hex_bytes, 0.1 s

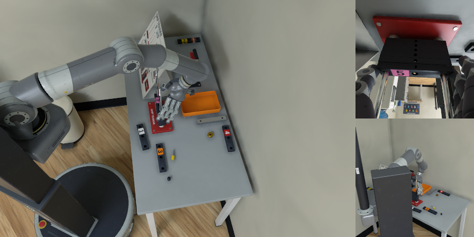R -53 1121 819, -61 79 -10, 17 1 -99, 143, tips 0 -84 176, 30 95 177, 0 82 178, -30 95 176. Base. Camera 1981, 2 84 55, 100 -3 0

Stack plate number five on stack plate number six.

8068018038008008001758007807E68008008008008C37DF800800800800800800
